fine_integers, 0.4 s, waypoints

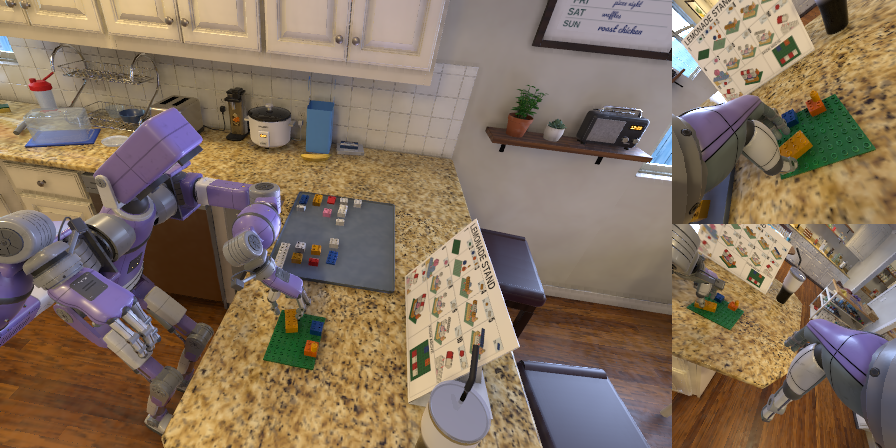R 382 -334 245, 0 0 -100, 100 0 0, 96, tips 15 -12 123, 21 106 124, 4 106 125, -13 107 122. L 576 -55 59, 0 0 -100, -96 -27 0, 40, tips 15 -20 125, 24 -75 126, 6 -75 125, -10 -40 66. Base. Camera 811 -610 782, -18 79 -58, 96 27 8
38194,-33447,24517,22211,22206,4,9600,1495,-1205,12306,2111,10567,12423,395,10634,12532,-1254,10670,12162,57628,-5521,5874,25005,-19005,99,4031,1511,-1992,12457,2374,-7512,12574,623,-7533,12490,-973,-4016,6599,0,0,0

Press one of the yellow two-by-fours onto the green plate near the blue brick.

38202,-33464,24529,22211,22209,3,9600,1492,-1201,12307,2112,10562,12425,393,10631,12533,-1256,10666,12164,57635,-5320,6358,26696,-16503,7,4134,1522,-1915,12469,2372,-7548,12580,616,-7626,12501,-983,-4011,6565,15,-10,1
